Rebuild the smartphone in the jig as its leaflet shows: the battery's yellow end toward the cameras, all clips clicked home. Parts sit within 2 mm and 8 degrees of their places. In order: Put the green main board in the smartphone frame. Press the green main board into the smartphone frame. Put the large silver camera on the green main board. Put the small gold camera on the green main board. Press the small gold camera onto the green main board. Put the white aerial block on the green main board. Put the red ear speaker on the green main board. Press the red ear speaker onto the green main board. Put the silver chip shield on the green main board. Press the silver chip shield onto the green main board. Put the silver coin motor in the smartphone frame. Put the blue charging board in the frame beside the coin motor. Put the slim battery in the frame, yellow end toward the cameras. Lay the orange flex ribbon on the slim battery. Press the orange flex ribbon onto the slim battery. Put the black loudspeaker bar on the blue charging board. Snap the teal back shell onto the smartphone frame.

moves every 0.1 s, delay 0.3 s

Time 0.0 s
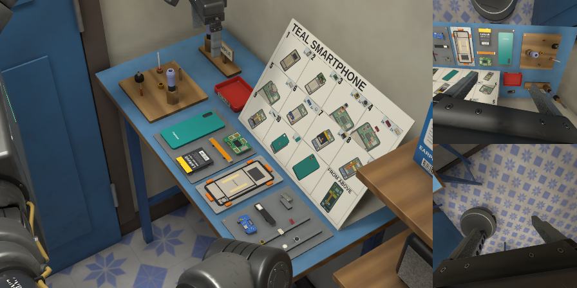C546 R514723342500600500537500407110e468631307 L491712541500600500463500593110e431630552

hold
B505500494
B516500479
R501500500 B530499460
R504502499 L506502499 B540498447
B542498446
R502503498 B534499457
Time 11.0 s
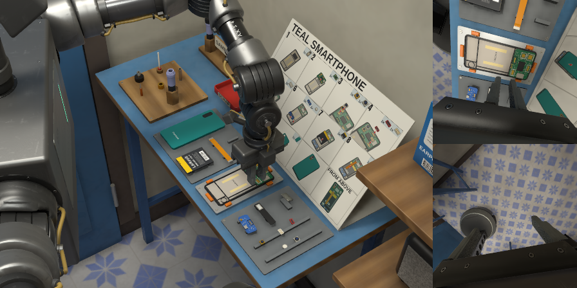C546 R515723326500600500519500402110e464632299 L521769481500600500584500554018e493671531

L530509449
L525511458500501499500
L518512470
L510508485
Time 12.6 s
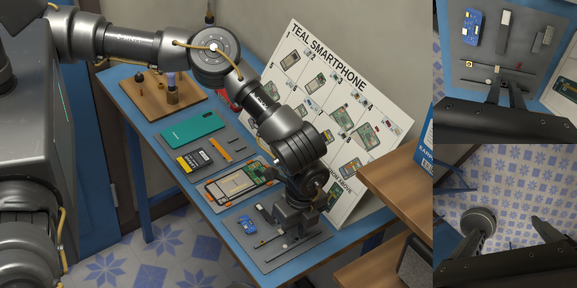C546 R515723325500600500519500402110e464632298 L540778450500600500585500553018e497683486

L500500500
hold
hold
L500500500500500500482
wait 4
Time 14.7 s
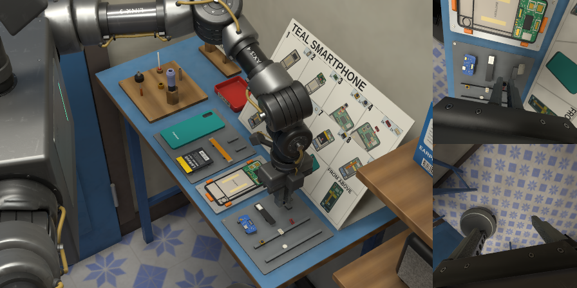C546 R515723326500600500519500402110e464631298 L533769471501600500585499553011e498673513

L482511548500499500500e484501541
L486511537
L491508523
L496505510
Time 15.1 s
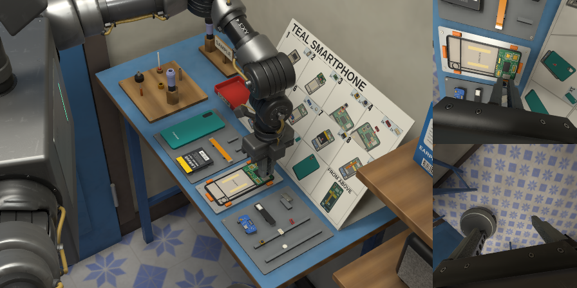C546 R515723325500600500519500402110e464631298 L525771493500600500585500553011e492672535

hold
L500500500
hold
hold
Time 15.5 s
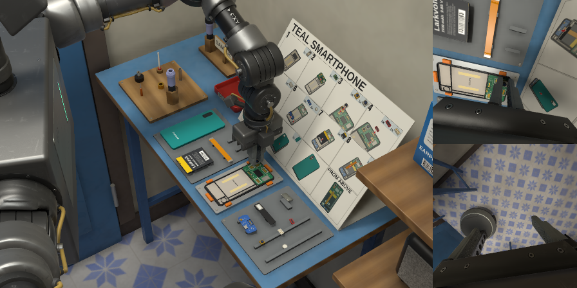C546 R515723326500600500519500402110e464631298 L521774504500600500584500554011e488673545

hold
L500501499
L501502499
L501502499
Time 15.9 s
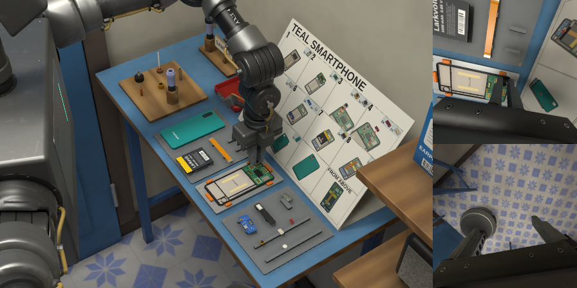C546 R515723325500600500519500402110e464631298 L521774504500600500584500554011e488673545

L501502500
L500504500
L500506500
L500506500
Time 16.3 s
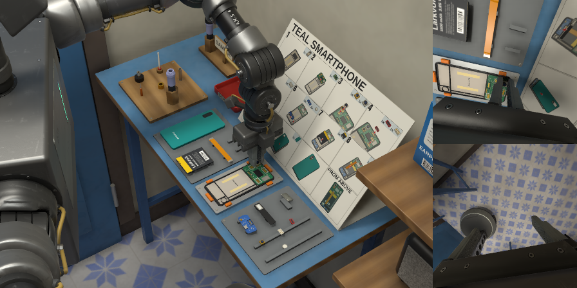C546 R515723325500600500519500402110e464631298 L521775503500600500584500554011e488674544

L500508500
hold
hold
L500504500
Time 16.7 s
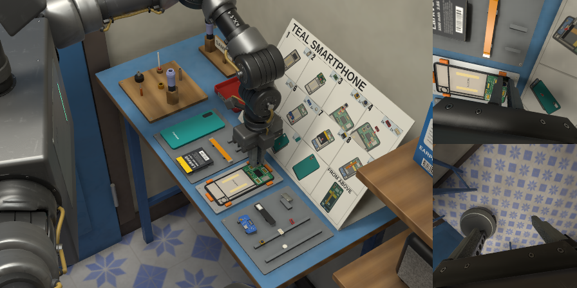C546 R515723325500600500519500402110e464631298 L521776503501600500584500554011e488675544

L500500500
hold
hold
hold
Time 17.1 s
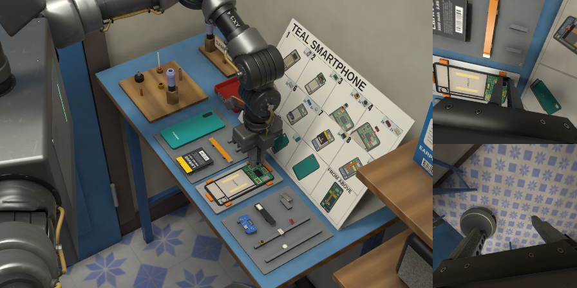C546 R515723325500600500519500402110e464631298 L521776503500600500584500554011e488675544

L500500500500500500510
L500500500499500500505
hold
L500500500500500500500
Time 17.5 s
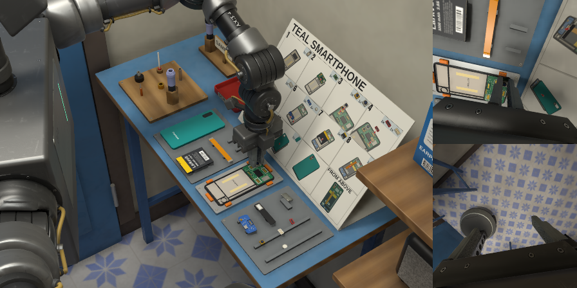C546 R515723325500600500519500402110e464631298 L521776503500600500584500554011e488675544

hold
hold
L500499500
L500493500
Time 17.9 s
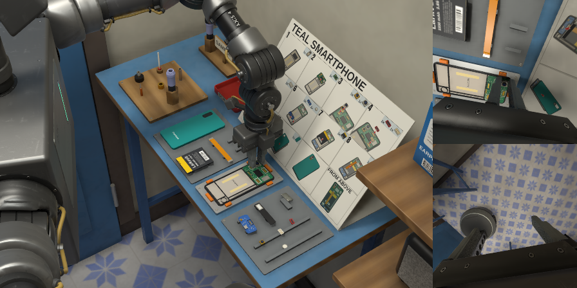C546 R515723326500600500519500402110e464631298 L521776503500600500584500554016e488675544

L500488499500502500500
L500487490500508500500
L500490478500517500500
L500492461500529500500e513489469
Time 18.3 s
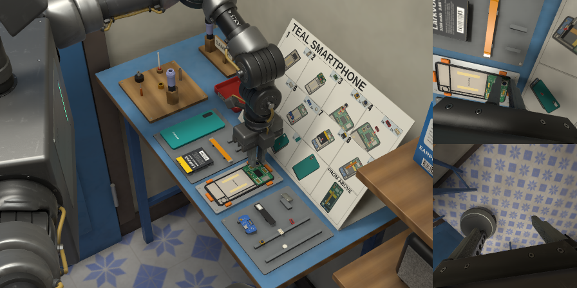C546 R515723325500600500519500402110e464631298 L521774503500600500584500554016e488674544

L500494450500539500500e516489457
L501495442500545500500e516489451
L500497440500547500500e514492447
L500499439500547500500
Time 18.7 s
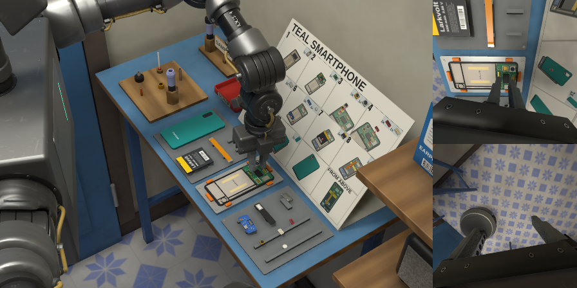C546 R515723326500600500519500402110e464631298 L521770493500600500596500528016e490671539

L500501441500546500500
L501504441500546499500
L500506444500544499500
L500507454500535500500
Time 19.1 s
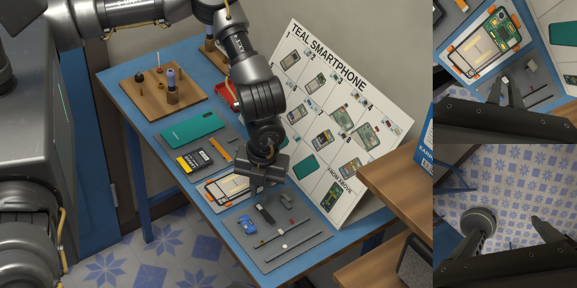C546 R515723325500600500519500402110e464632299 L521770469500600500593500464016e496667518

L500506468500525500500e499509469
L500504484500514500500e500508487
hold
hold
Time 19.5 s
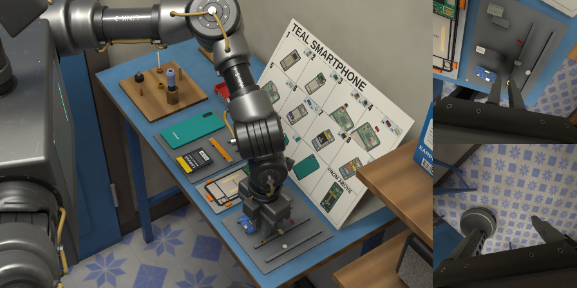C546 R515723325500600500519500402110e464631299 L522772448500600501561501421016e498668495

hold
hold
L500504499
L500508500
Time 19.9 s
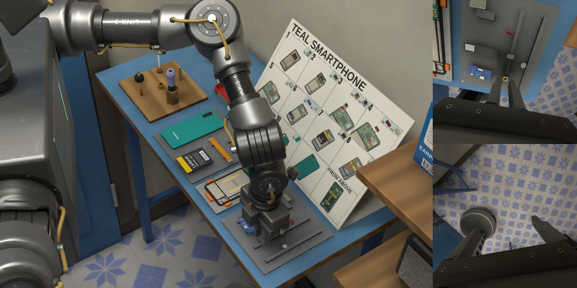C546 R515723326500600500519500402110e464631298 L521773446500600500554500416016e498670492

L500510500
L500507501
L500504500
L500502500
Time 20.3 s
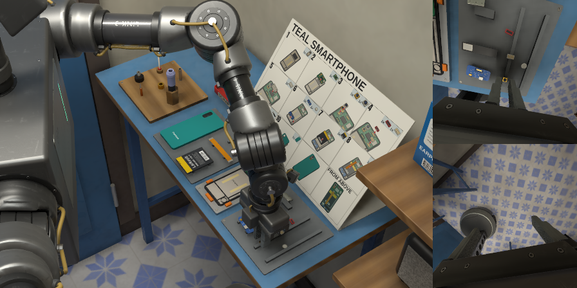C546 R515723325500600500519500402110e464631298 L521775445500600501554501416016e498671491

hold
hold
hold
L500500500499500500484
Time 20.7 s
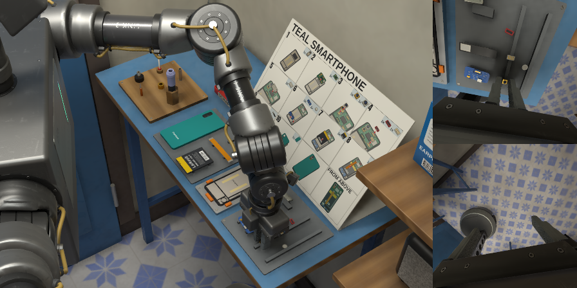C546 R515723325500600500519500402110e464631298 L522776445500600501554501416016e498673491

hold
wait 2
L499496500
L499490500
L500486506
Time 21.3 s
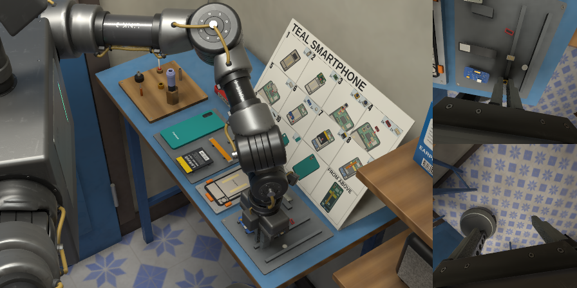C546 R515723325500600500519500402110e464631298 L522777445500600500554500416009e498673492

L499488516
L498490529
L497493542500500500500
L497494553e497486547
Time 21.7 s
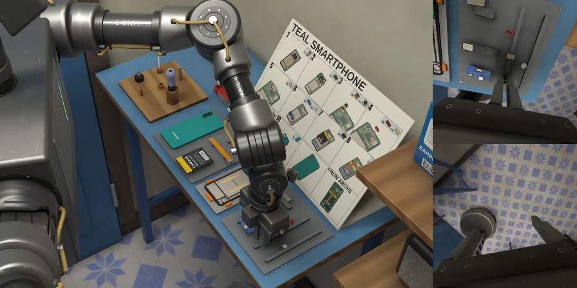C546 R515723325500600500519500402110e464631298 L521773446500600500554500416009e498671493

L496496557
L496498558
L496501556
L496504557
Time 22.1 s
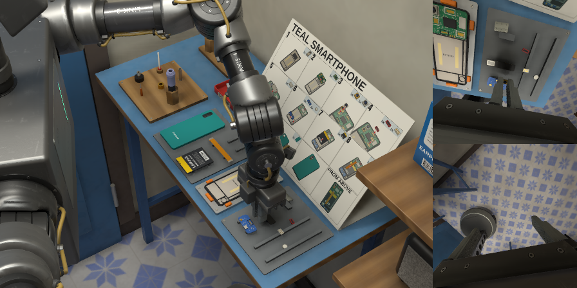C546 R515723325500600500519500402110e464632298 L521770461500600500554499416009e498666507

L496507555
L497508549e487507542
L497510538e490511531
L498507524e493509520
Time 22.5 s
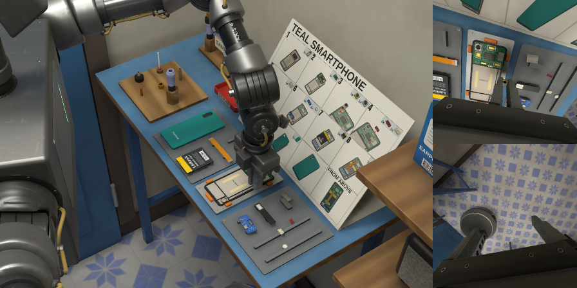C546 R515723325500600500519500402110e464632298 L519770484500600500554499416009e494664527

L499504511
hold
hold
hold
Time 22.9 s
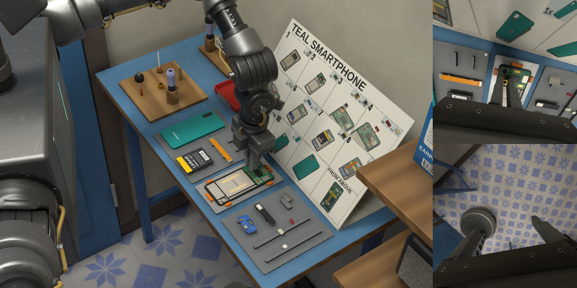C546 R515723326500600500519500402110e464631298 L518774500500600500554500416009e489667540

L500502500
L501504500499500501500
L501504500499500502500
L500502500
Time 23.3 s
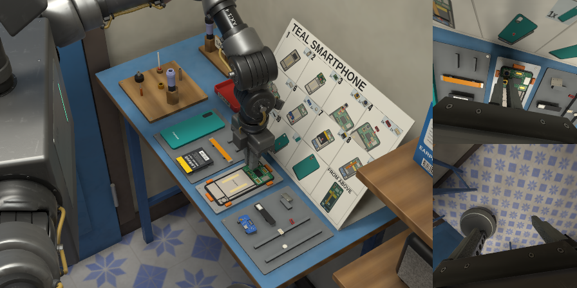C546 R515723325500600500519500402110e464631298 L518774500500600500554500416009e489667541

L500502500
hold
L500501500
hold
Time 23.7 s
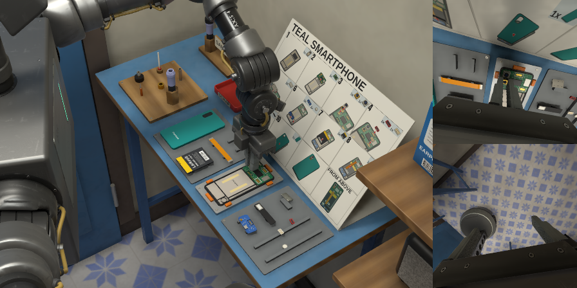C546 R515723325500600500519500402110e464631298 L518775500498600499554500416009e490669540

hold
L500500500500500500510
L500500500500500500504
hold
hold
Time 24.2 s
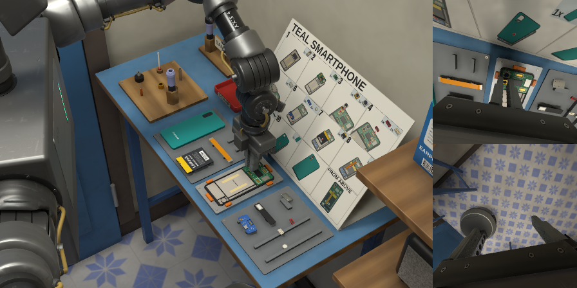C546 R515723325500600500519500402110e464631298 L518776500498600499554500416009e490669540

L500498500
L500493500
L501492498
L505495494501500498500
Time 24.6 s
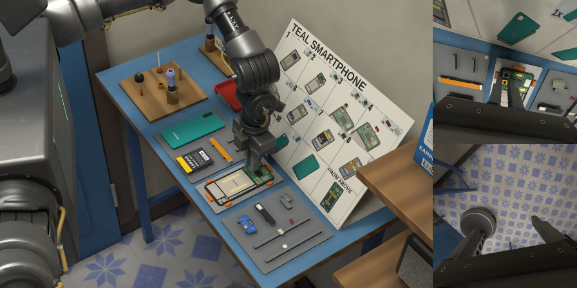C546 R515723325500600500519500402110e464631298 L518776500498600499554500416013e490669540

L506500492
L504503495
L501505498
L500506501
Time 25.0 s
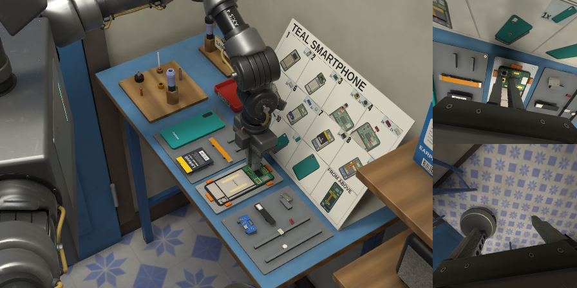C546 R515723326500600500519500402110e464631298 L519773499500600500554500416013e490668540

L499507501
L499508501
L499509501
hold
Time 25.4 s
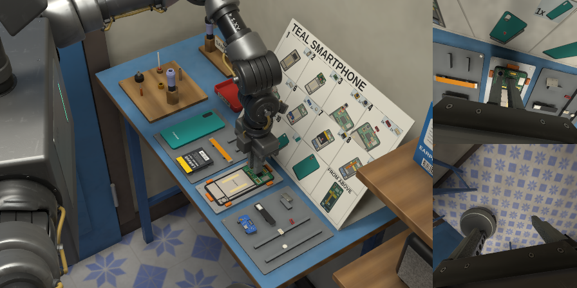C546 R515723325500600500519500402110e464631298 L520775498500600500554500416013e491669538

L500504501
L500497501
L500494501
hold
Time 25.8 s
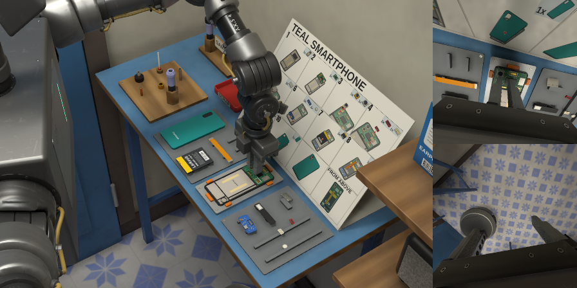C546 R515723325500600500519500402110e464631298 L520775498500600500554500416013e491669538

L499497500
hold
hold
L503496489500500500507
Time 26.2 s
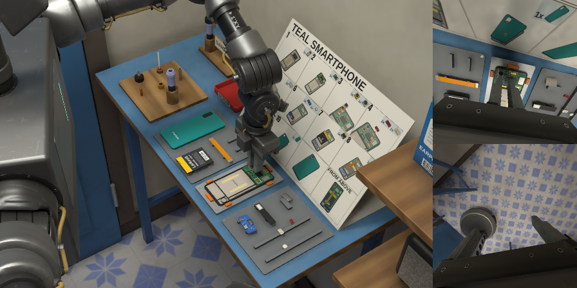C546 R515723326500600500519500402110e464631298 L520774498500600500554500416013e490668538

L506492477
L510489460500499500500e511493467
L512491449
L515494441
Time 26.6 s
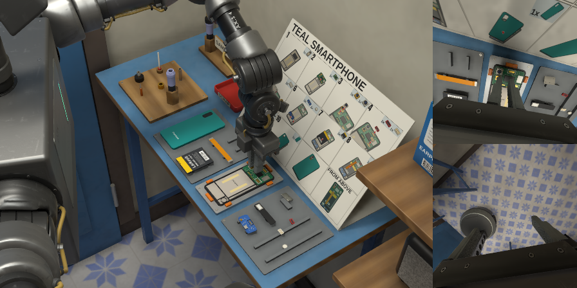C546 R515723326500600500519500402110e464631298 L520773495500600500554500416017e491668537

L515498440500499500500
L515502440
L514505444
L511508455500499499500
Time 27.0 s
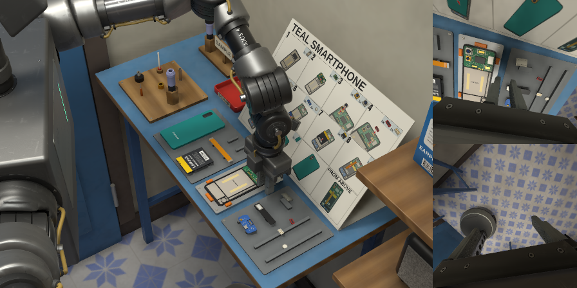C546 R515723325500600500519500402110e464631298 L526769475500600500555500416020e496667522

L508509467
L504506483
hold
hold
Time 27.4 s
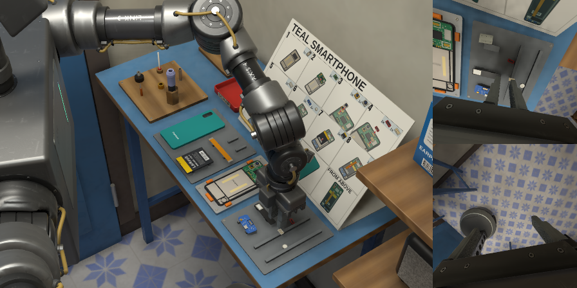C546 R515723325500600500519500402110e464631299 L531772455500600500556500417020e498672500

hold
hold
L501504500
L501508501
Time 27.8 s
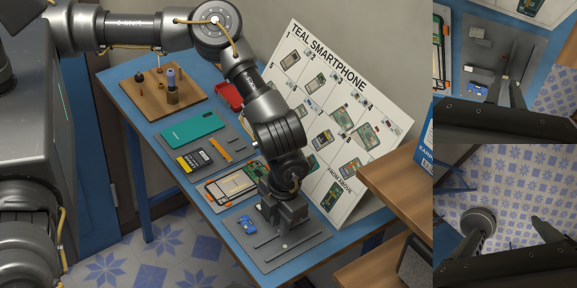C546 R515723326500600500519500402110e464631298 L531773452500600500556500417020e498674495

L500509501
L499507501
L499505500
hold
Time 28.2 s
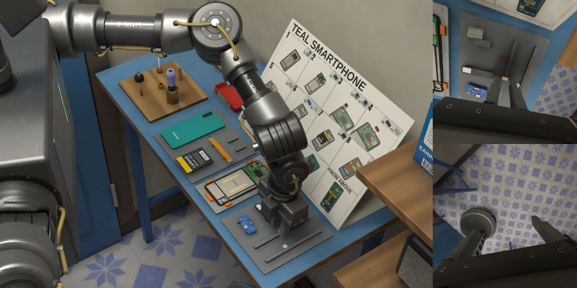C546 R515723325500600500519500402110e464631298 L532775452500600500556500417020e498675495

hold
L500500500
hold
hold
L500500500500500500480
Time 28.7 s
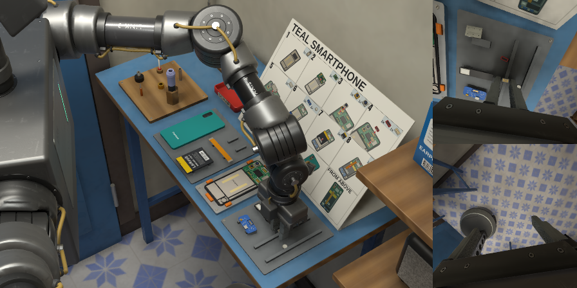C546 R515723325500600500519500402110e464631298 L531776452500600500556500417020e498676495

hold
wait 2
L500496501e500494500
L500490501e500489501
L498486506
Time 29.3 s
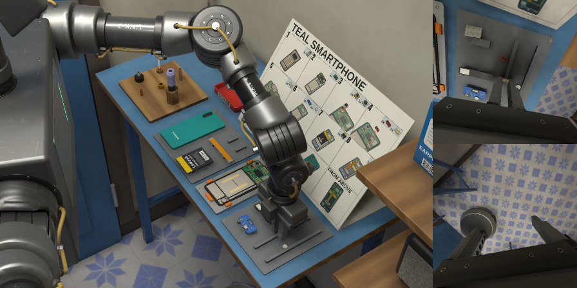C546 R515723325500600500519500402110e464631298 L531777452500600500556500417013e498677495

L494486517
L490489534500501500500
L486492550
L483497559500501501500
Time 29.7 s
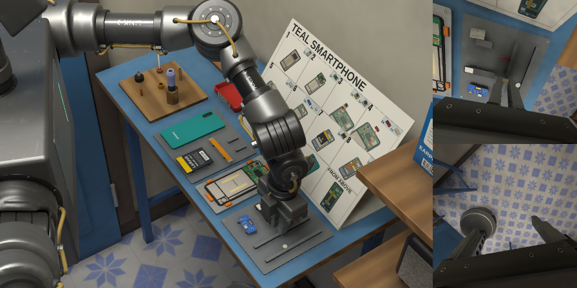C546 R515723325500600500519500402110e464631298 L531773453501600500556500417013e498673496

L481503563500501501500e491494557
L482508556500502501500e489496551
L486510543
L492509527
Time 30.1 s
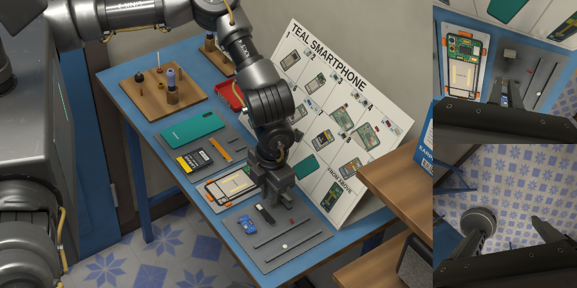C546 R515723326500600500519500402110e464631298 L525770473501600500555500417013e497668514

L497505512
hold
hold
hold
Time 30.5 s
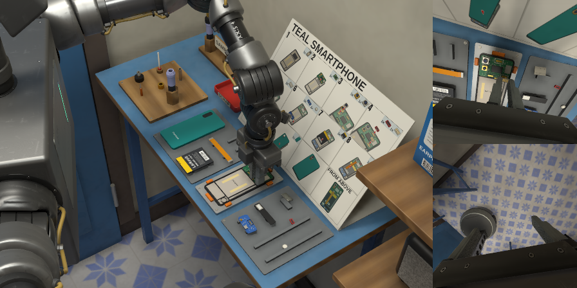C546 R515723326500600500519500402110e464632298 L520774489500600500554500416013e493668530

L500501500
L500503500500499501500
L500504500
L500504500
